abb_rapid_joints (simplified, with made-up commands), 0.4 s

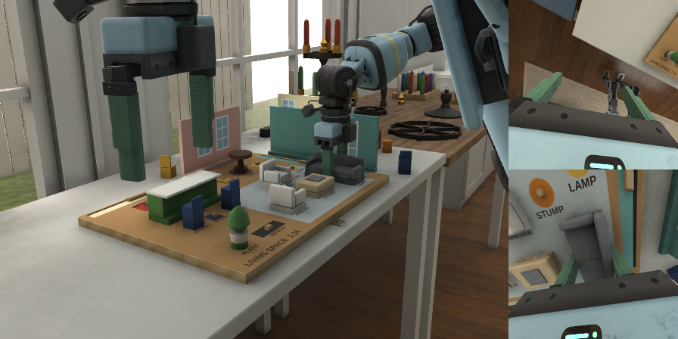R joints 114 66 -109 118 -101 72 66, 415 -326 34, -1 0 -100, -21 -98 0, 54. L joints 8 113 29 122 113 -86 40, 385 376 269, 0 1 -100, 0 -100 -1, 110. Torso joints 409. Base. Camera 119 770 393, 40 -87 -30, -91 -41 -3
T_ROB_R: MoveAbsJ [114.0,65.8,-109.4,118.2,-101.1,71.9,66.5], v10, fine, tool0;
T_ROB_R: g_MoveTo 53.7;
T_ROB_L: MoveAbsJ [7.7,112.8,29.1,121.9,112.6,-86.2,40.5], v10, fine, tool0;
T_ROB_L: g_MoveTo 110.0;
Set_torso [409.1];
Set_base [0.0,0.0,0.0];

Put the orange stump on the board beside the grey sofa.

T_ROB_R: MoveAbsJ [113.9,65.8,-109.4,118.1,-101.2,71.8,66.5], v10, fine, tool0;
T_ROB_R: g_MoveTo 67.7;
Set_base [0.0,-0.1,0.0];
